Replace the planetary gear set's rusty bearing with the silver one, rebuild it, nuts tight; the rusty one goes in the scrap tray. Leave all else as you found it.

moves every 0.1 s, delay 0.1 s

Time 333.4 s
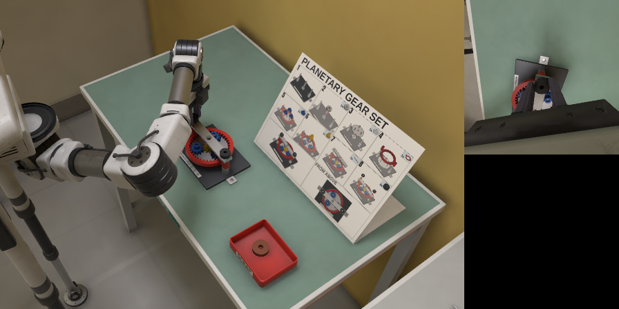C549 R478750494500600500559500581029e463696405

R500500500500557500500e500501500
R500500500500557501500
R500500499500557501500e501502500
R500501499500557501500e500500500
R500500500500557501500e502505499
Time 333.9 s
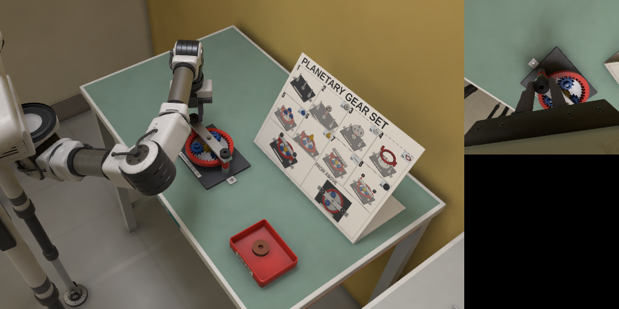C549 R478750494500600500599500483029e462695405

R500501500500557501500e500500500
R500501500500557501500e501502499
R500501500500557501500e500501499
R500501500500556501500e501504498
R500501500501556500500e500502499
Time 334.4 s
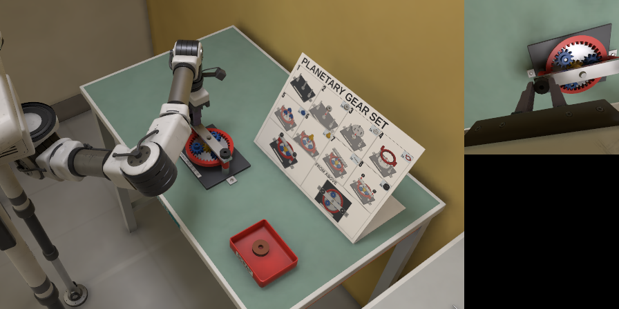C549 R478750494500600500547500412029e463695405

R500501500501557500500e499499499
R500501500501557500500e500502499
R500501500501557500500e500502499
R500501500501557500500e502506499
R500501500501554500510
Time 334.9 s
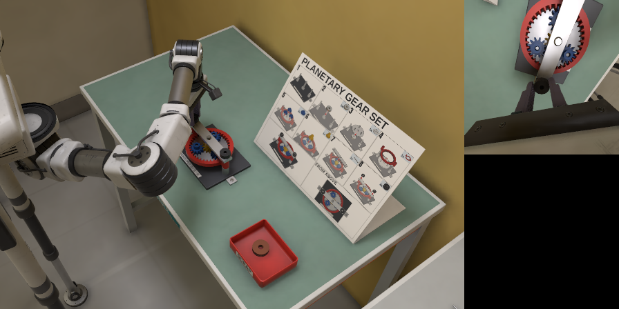C549 R478750494500600500442500418029e463696405

R500501500501540500500
R500501500501524500500
R500501500501508500500
R500501500500495500500e502506499
R500500500500474500500
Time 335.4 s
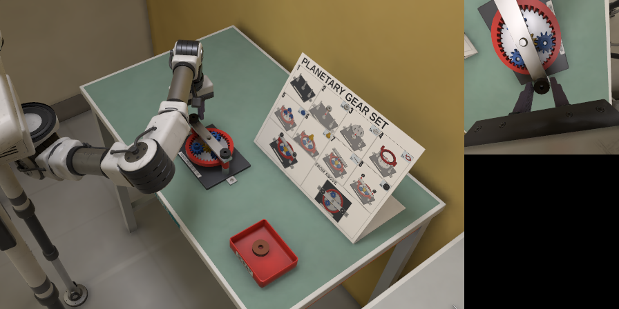C549 R478750494500600500411500455039e462694405

R500499500500455500500
R500499500501446500500
R500500500500444500500
R500500500500444499500
R500500500500444499500
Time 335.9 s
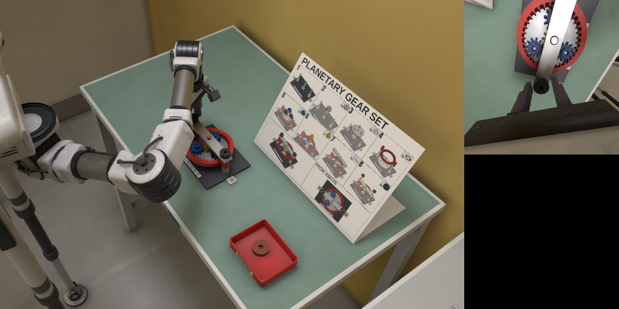C549 R478750493500600500463500407039e465701405

R500500500500444500500e503509500
R500500500500444500500e501502501
R500500500500444500500
R500501500500444500500e500500500
R500501500500444500500e500500500
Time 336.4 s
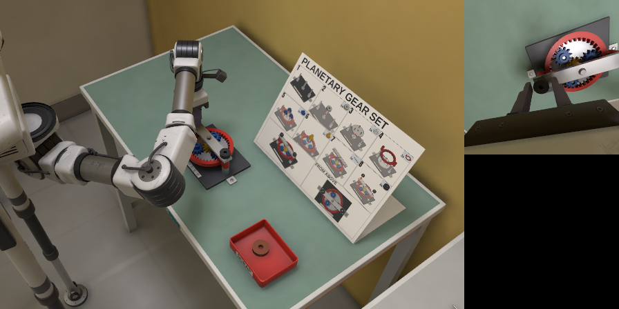C549 R478750493500600500558500418039e466706405

R500500500500444500500e500500500
R499500500500444500500e500499501
R500500500500444500500
R500499500500444500500e500499500
R500500500500444500500e499497500
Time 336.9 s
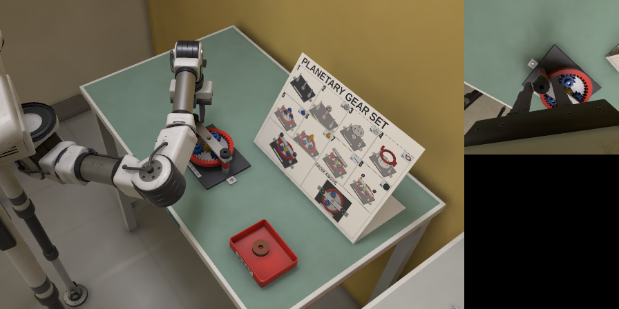C549 R478750493500600500600500504039e467707406

R500500500500444500500
R500500500500444500500e499497500
R501500500500444500500
R500500499500444500500e500500500
R500500501500444500500e500499500
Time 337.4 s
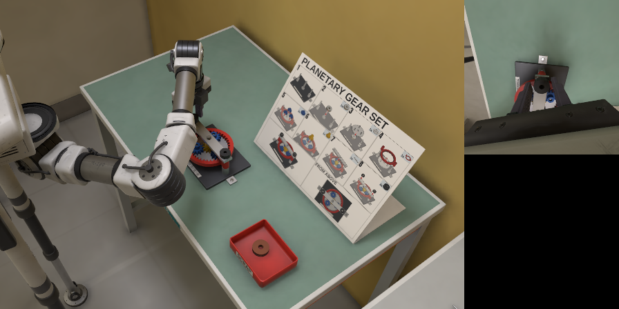C549 R478750493500600499551500586039e466706406

R500500500500444500500e500499500
R500500500500444500500e499497500
R500500500500444500500e499497500
R500500500500444500500
R500500500500447500461
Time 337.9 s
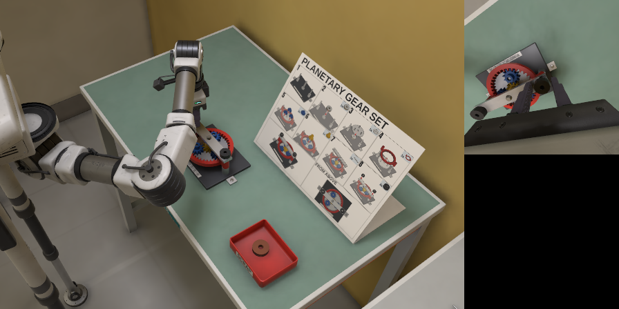C549 R478750494500600500456500590039e466705406

R500501500500460500500
R500500500500476500500
R500499500500489500500
hold
hold
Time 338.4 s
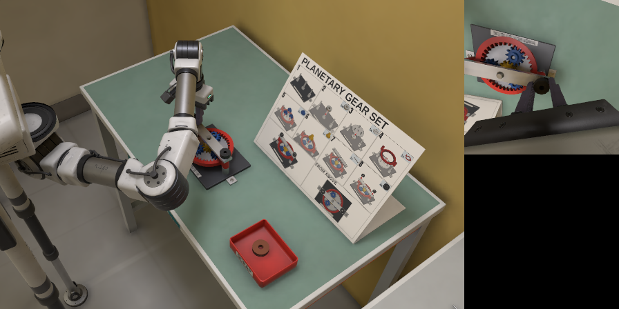C549 R478750494500600500412500548029e468711406

hold
hold
R500500500500523500500
R500500500500546500500
R500500500500557500500
R500500500500557500500
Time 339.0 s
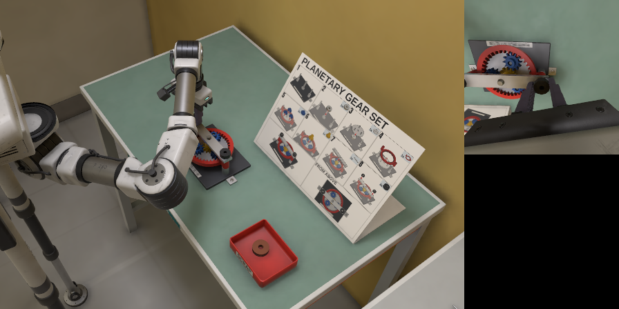C549 R478750494500600500431500572028e467708406

R500500500500557500500e492477498
R500500500500557500500
R500500500500557500500
R500500499500557500500e493483500
R500500499500558500500e498496500
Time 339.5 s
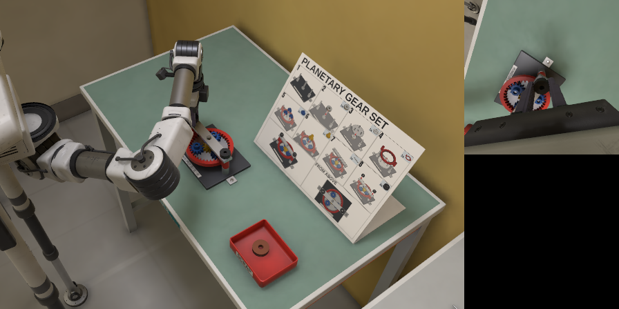C549 R478750494500600500525500597028e463698405

R500500500500558501500
R500500500500557501500e501502500
R500500500500557500500e500500500
R500500499500557501500e502506499
R500500499500558501500e500500500
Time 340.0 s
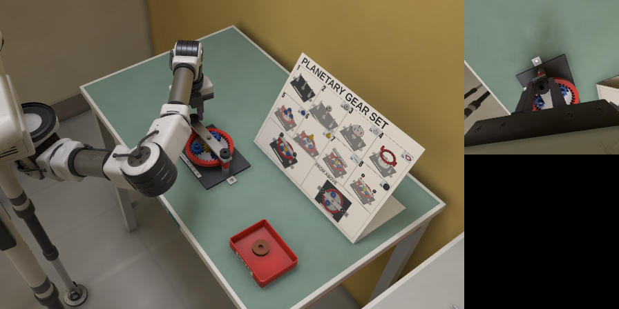C549 R478750494500600500595500530028e463696405

R500500499500558501500e501502500
R500500499500557501500e500500500
R500500500500557501500e502505500
R500500500500557501500e500501499
R500500500500558501500e499498499
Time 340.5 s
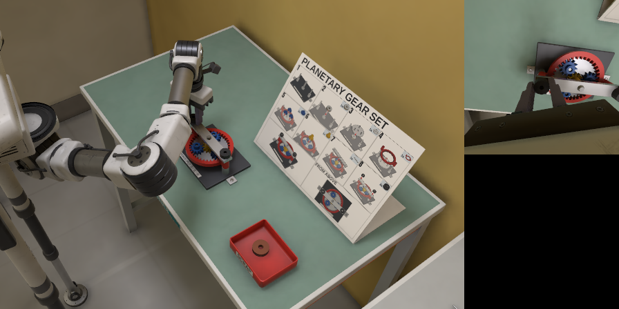C549 R478750494500600500575500434028e463696405

R500500499501558501500e500502499
R500500499501557500500e500502499
R500500500501556500500e502506500
R499500500501550500500
R500500500501544500500e498496499
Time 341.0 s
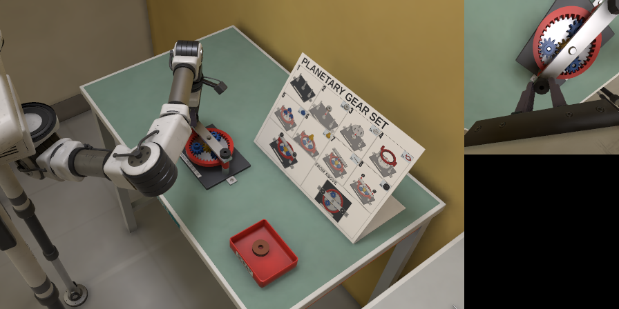C549 R478750494500600500475500403028e463696405

R500500500501541500500e501504499
R500500500501540500500
R500500500501540500500e497494499
R500500500500539500500
R500500500500526500500
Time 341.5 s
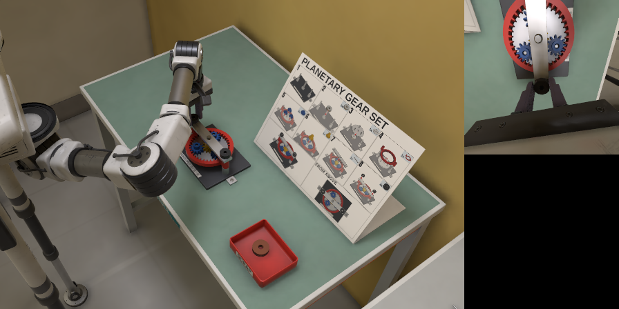C549 R478750494500600500419501441029e462694405

hold
R500500500500503500500
hold
hold
R500500500500501500513
hold
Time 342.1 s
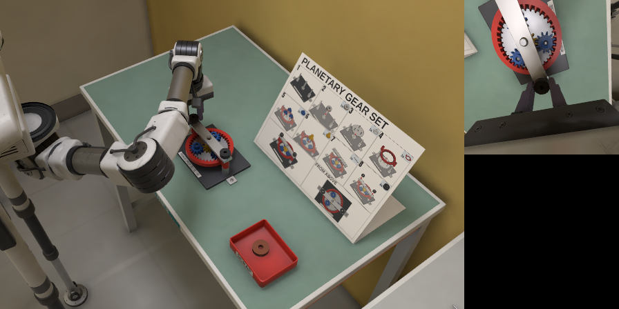C549 R478750494501600500411500455029e461693405

hold
hold
hold
hold
R500491500
R499481500
